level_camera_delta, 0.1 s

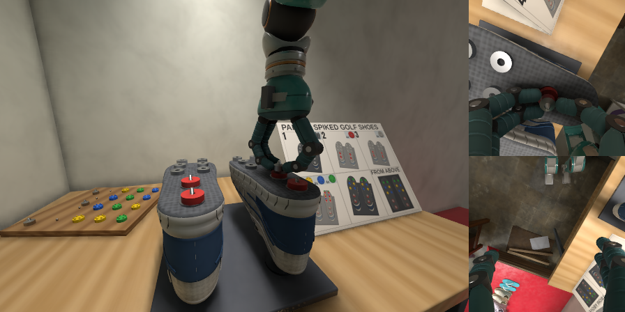R 325 -90 12, 0 100 0, -69 0 72, 126, tips 0 -75 146, 12 74 147, -12 74 147. L 77 77 262, -1 100 0, 57 0 -82, 14, tips 0 19 130, 12 -14 130, -12 -10 131. Base. Head 46 11. Camera 257, 0 19 98, 100 0 0

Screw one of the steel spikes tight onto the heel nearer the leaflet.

R500500500 L501499500500442500505t500503500i500498499m500497499 B500500500
